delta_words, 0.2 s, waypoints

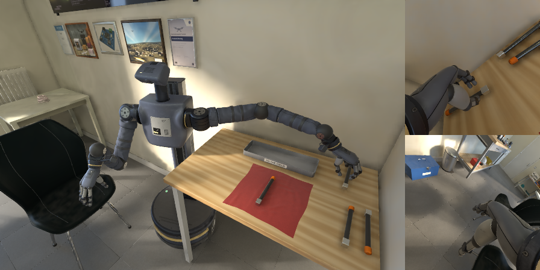R -561 740 701, 0 100 0, -31 0 -95, 96, tips 15 -12 123, 21 106 124, 4 106 125, -13 107 122, -28 104 102. L 614 671 693, 12 99 -9, -78 15 61, 27, tips 15 -27 124, 24 -68 125, 6 -68 125, -10 -40 65, -22 -39 59. Base. Camera 734, -3 52 85, 100 6 0

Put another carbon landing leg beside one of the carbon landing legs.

R up 1t500500500i500500500m500500500r500500500l500500500 L right 36 down 2 away 30 tipnear 1 tipright 2 open 2t500502500i500500501m500500501r500500500l500500500 B500500499
